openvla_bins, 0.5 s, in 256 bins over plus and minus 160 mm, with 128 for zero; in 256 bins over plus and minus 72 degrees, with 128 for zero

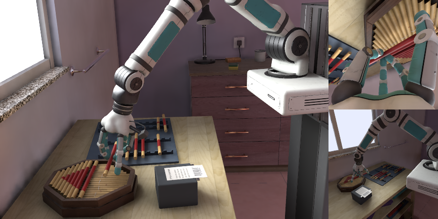R -164 142 1186, -25 91 32, -97 -24 -7, 10, tips 0 -13 147, 95 -31 142, 8 11 146, -7 10 147, -95 -31 142. Base. Camera 588, -4 -95 -31

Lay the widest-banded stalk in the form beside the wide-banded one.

93 160 94 128 127 135 0 128 128 128 128 128 128 128 128 128 128 128 128 128 128 128 128 128 128
